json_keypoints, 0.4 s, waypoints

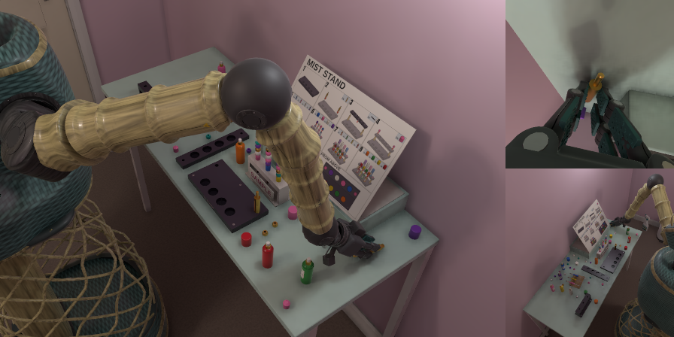R 715 -627 813, 69 -14 -71, 20 98 0, 16. Base. Camera 25 -1104 1901, 39 59 -71, 83 -55 0
{"arm": {"points": [631.9, -610.4, 897.8, 711.4, -644.9, 812.8, 718.4, -609.4, 812.7]}, "base": [0.0, 0.0, 0.000]}

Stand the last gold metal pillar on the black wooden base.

{"arm": {"points": [606.5, -603.8, 1010.8, 687.4, -630.3, 925.6, 691.3, -610.7, 925.6]}, "base": [0.1, 0.0, 0.000]}
